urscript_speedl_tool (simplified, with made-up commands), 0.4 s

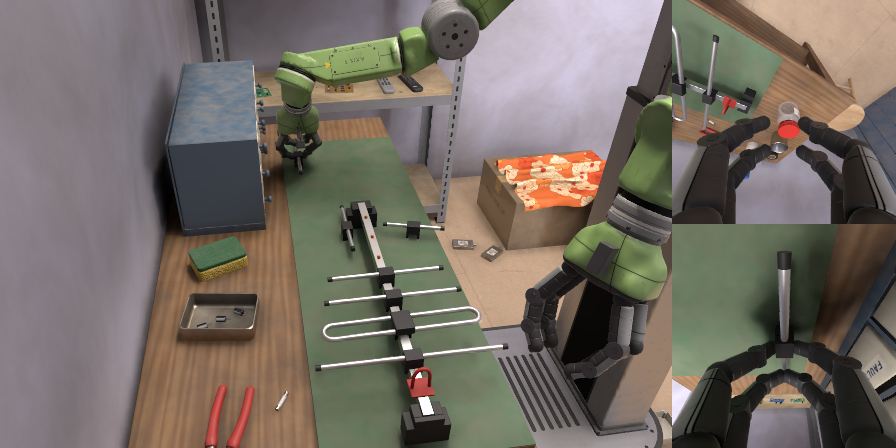R -96 636 1193, -7 90 44, -99 0 -15, 13, tips 19 -13 145, 18 15 146, -18 4 145, -18 -5 145. L 245 474 417, -34 91 -25, 59 0 -81, 30, tips 19 23 147, 18 -23 146, -18 -22 146, -18 22 146. Base. Camera 683, 0 58 81, 100 1 0

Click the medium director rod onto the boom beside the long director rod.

right: speedl(in_tool([0.027, -0.019, -0.173, -0.19, 0.00, -0.33]), a=5)
right: rq_move(255)
right: set_thumb([0.000, 0.000, 0.000])
right: set_index([0.000, 0.000, 0.000])
right: set_middle([0.000, 0.000, 0.000])
right: set_ring([0.000, 0.000, 0.000])
left: speedl(in_tool([0.000, 0.000, 0.000, 0.00, 0.00, 0.00]), a=5)
left: rq_move(194)
left: set_thumb([0.000, 0.000, 0.000])
left: set_index([0.000, 0.000, 0.000])
left: set_middle([0.000, 0.000, 0.000])
left: set_ring([0.000, 0.000, 0.000])
set_base([0.000, 0.000, 0.000])
